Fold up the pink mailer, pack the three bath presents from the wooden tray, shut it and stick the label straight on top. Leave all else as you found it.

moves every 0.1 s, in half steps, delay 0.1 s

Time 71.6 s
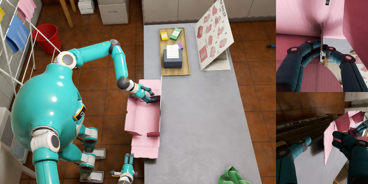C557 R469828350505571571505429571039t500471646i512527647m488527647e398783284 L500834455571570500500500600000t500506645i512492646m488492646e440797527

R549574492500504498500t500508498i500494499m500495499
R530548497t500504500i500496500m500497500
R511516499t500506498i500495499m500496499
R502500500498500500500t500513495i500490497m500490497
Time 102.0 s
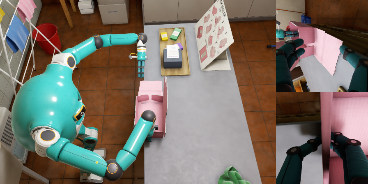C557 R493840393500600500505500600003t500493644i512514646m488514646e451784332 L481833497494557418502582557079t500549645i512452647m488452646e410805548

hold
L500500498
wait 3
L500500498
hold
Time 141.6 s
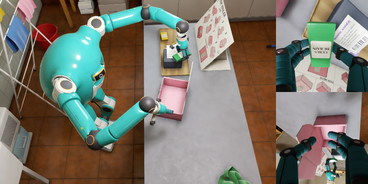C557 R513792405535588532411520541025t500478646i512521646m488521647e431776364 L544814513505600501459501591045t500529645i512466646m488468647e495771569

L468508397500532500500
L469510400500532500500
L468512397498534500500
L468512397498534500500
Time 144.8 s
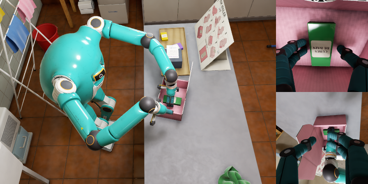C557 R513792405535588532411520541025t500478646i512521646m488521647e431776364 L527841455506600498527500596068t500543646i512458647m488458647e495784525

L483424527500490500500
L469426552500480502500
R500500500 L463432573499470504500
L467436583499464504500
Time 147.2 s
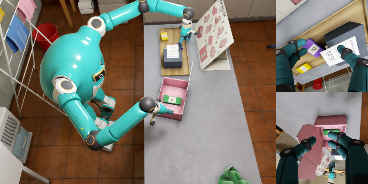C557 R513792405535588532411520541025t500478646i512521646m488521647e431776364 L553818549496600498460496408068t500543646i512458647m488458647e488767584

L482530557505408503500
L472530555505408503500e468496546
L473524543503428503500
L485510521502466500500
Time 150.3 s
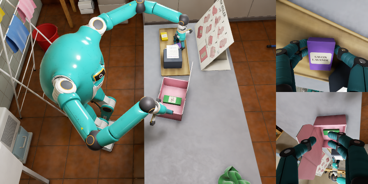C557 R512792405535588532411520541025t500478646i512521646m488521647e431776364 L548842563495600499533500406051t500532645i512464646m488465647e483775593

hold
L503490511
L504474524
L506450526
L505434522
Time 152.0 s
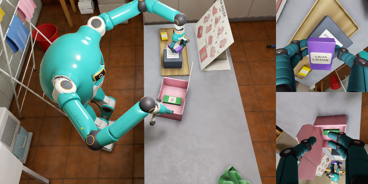C557 R513792405535588532411520541025t500478646i512521646m488521647e431776364 L540813527499600498412498453050t500533645i512465646m488466647e490765581

L479494408499588498500
L478500406499590496500
L478502406499588496500
L478504408501588496500
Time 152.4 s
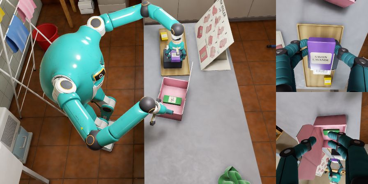C557 R513792405535588532411520541025t500478646i512521646m488521647e431776364 L534813504501600498403501525050t500533645i512465646m488466647e495767569

L478508406501590496500e519502433
L480508406501590496500e517500430
L480510406501590496500e513502429
L478514406501590494500
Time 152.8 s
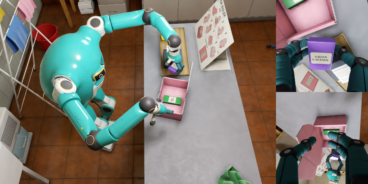C557 R513792405535588532411520541025t500478646i512521646m488521647e431776364 L530815486502600498434503575050t500533645i512465646m488466647e498768554

L478512406501588494500
L478518406503590497500
L480518406505590495500
L478522412503586495500
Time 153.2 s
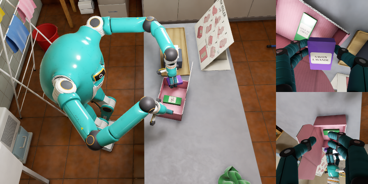C557 R513792405535588532411520541025t500478646i512521646m488521647e431776364 L526818466505600498494502600050t500533645i512465646m488466647e499769537

L483538434503564497500
L491554463502538499500e494520466
L498566483e495526486
L501568496498504500500
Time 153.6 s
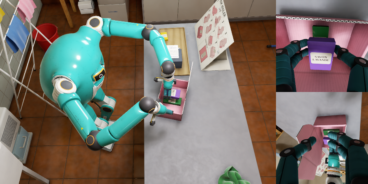C557 R513792405535588532411520541025t500478646i512521646m488521647e431776364 L523829456506600499527500596050t500533645i512465646m488466647e497773528

L500556500
L500536500
L500518500
hold
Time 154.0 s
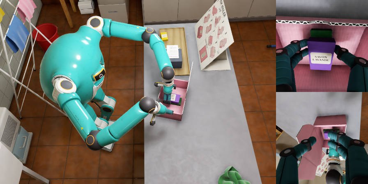C557 R513792405535588532411520541025t500478646i512521646m488521647e431776364 L523838456506600498527500596050t500533645i512465646m488466647e497778528

hold
L500498500
Lt500492499i500504499m500509498
Lt500497500i500501500m500503500
Lt500501500i500499500m500499500
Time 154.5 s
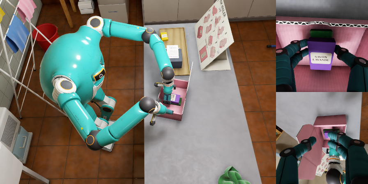C557 R513792405535588532411520541025t500478646i512521646m488521647e431776364 L523838456506600498527501596051t500533645i512465646m488466647e497778528

Lt500502500i500497500m500498500
Lt500503500i500496500m500497500
Lt500504500i500495500m500496500
Lt500513500i500489500m500489500
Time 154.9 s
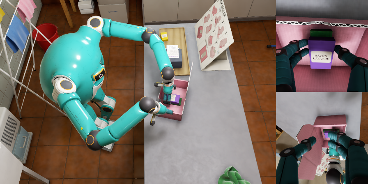C557 R513792405535588532411520541025t500478646i512521646m488521647e431776364 L523838456506600498527501596058t500537645i512461646m488462647e497778528

Lt500516500i500486501m500486500
Lt500513500i500490501
Li500495500
hold
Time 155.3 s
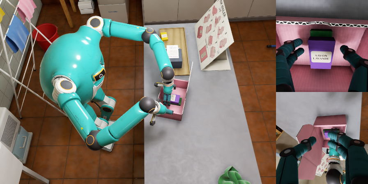C557 R513792405535588532411520541025t500478646i512521646m488521647e431776364 L523838456506600498527501596087t500552645i512448647m488449647e497778528

hold
L500496502
L498466510
L497432522500498500500
L495420546500496500500
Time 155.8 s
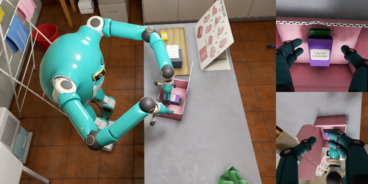C557 R513792405535588532411520541025t500478646i512521646m488521647e431776364 L523830458506600498527501596087t500553645i512448647m488449647e498775531

L493428570502494500500
L493440587502492500500e506466582
L496446592500492500500e501468589
L496456598500492502500e494476591
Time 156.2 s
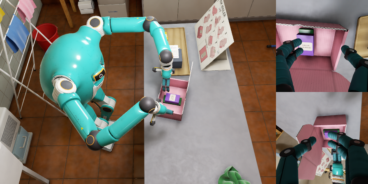C557 R513792405535588532411520541025t500478646i512521646m488521647e431776364 L522817475507600498522500598087t500553645i512448647m488449647e499768548

L498466600501492502500
L497478602501492502500
L499484605502492500500
L500490607500492500500
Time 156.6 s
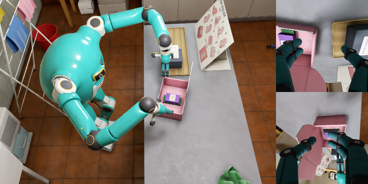C557 R513792405535588532411520541025t500478646i512521646m488521647e431776364 L521811498506600499516500599087t500553645i512448647m488449647e495765568

L501498605500492502500
L501504605501494502500
L503506606502494500500e453484581
L503510606500492500500e448484578
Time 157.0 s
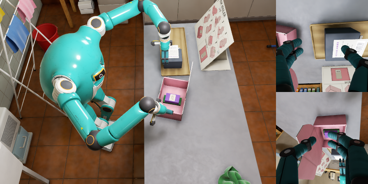C557 R513792405535588532411520541025t500478646i512521646m488521647e431776364 L522811521506600499511500599087t500553645i512448647m488449647e486763587

L501514603500492502500e442484574
L503516606500494500500
L503518604500494500500
L503522604500492500500
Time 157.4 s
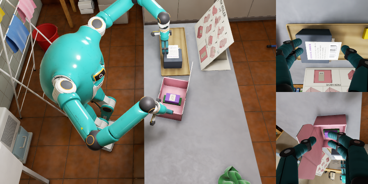C557 R513792405535588532411520541025t500478646i512521646m488521647e431776364 L522814543506600499505501600087t500553645i512448647m488449647e473760603

L504522602500492500500
L503522604502494500500
L503524604500494500500
L504524602500492500500
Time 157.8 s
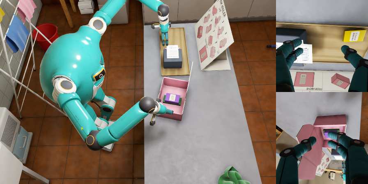C557 R513792405535588532411520541025t500478646i512521646m488521647e431776364 L523819566506600500500500600087t500553645i512448647m488449647e461755611

L502524601500492500500
L501524603500494500500
L501522595500494500500
L501514562
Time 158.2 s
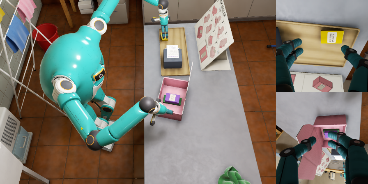C557 R513792405535588532411520541025t500478646i512521646m488521647e431776364 L524824587506600500495501600087t500553645i512448647m488449647e453751615

L501506521
hold
hold
L500528500500498500500
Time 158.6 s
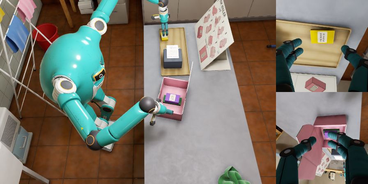C557 R513792405535588532411520541025t500478646i512521646m488521647e431776364 L524825590506600500495500600087t500553645i512448647m488449647e452751615

L499556504500496500500
L499566504
L500558502
L500548502
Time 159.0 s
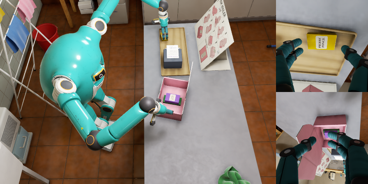C557 R513792405535588532411520541025t500478646i512521646m488521647e431776364 L524837591506600500493500600087t500553645i512448647m488449647e454754615

L500538500
L498520500
hold
hold
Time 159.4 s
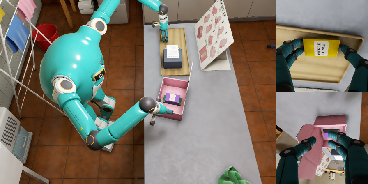C557 R513792405535588532411520541025t500478646i512521646m488521647e431776364 L524842591506600500493501600087t500553645i512448646m488449647e455756615

L500504500t500494500i500505500m500504500
Li500506500
Lm500505500
Li500506501m500505500
Li500506501m500505500
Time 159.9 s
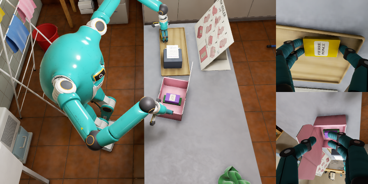C557 R512792405535588532411520541025t500478646i512521646m488521647e431776364 L524842591506600500493501600079t500548645i512451646m488454647e455756615

Lt500498500i500506501m500505500
Lt500498500m500505500
L498504501502498500500t500497500m500505500
Lt500501500m500499500
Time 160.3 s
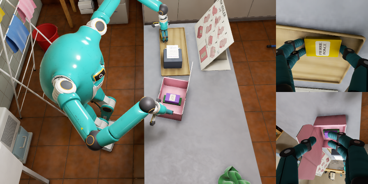C557 R512792405535588532411520541025t500478646i512521646m488521647e431776364 L524842590506600499492501600075t500547645i512452646m488458647e455756615

L499504504i500505500m500499500
Lt500497500i500503500m500503500
Lt500492500i500506500m500507499
Lt500488499i500509500m500510499
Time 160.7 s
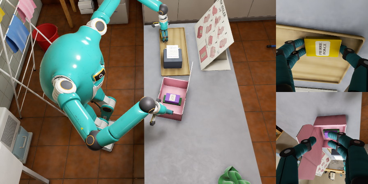C557 R513792405535588532411520541025t500478646i512521646m488521647e431776364 L524842591506600500492501600073t500546645i512453646m488458647e455756615

Li500510500
Lt500488499i500510500m500512499
Li500509500m500514499
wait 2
L499480498502502500500
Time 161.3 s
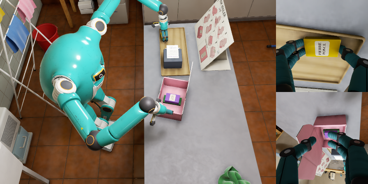C557 R513792405535588532411520541025t500478646i512521646m488521647e431776364 L524842590506600499492501600070t500544645i512456646m488458647e455756615

L497454487
L498434458502504500500
L498430432502506500500
L499434413500508500500
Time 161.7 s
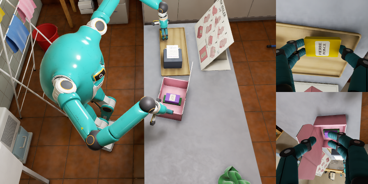C557 R513792405535588532411520541025t500478646i512521646m488521647e431776364 L523832585506600500494500600070t500545645i512457646m488458647e455754614

L500440409500508500500e529502484
L501448405500508500500
L502452402500510500500
L500462399500508502500
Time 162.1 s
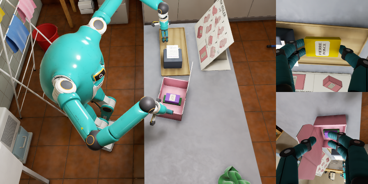C557 R513792405535588532411520541025t500478646i512521646m488521647e431776364 L523819565507600500500500600070t500545645i512457646m488458647e463756610

L503468396500508500500
L506476394500508500500
L504482392500508500500
L504488392500508500500
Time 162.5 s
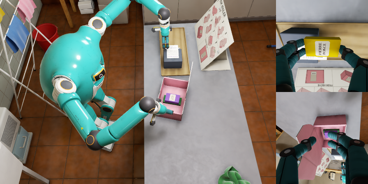C557 R513792405535588532411520541025t500478646i512521646m488521647e431776364 L524813542506600500506500600070t500545645i512457646m488458647e477761599

L504492392500508500500e561512427
L507496390500508500500
L507500390498508500500
L504506392498508500500
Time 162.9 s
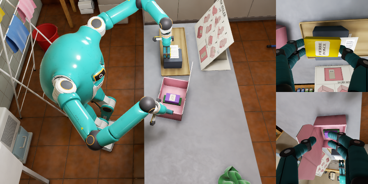C557 R513792405535588532411520541025t500478646i512521646m488521647e431776364 L525812516506600499513500599070t500545645i512457646m488458647e489764582

L504508392500508500500
L507510390500508500500
L507512390500508498500
L506514392499508498500e522504404
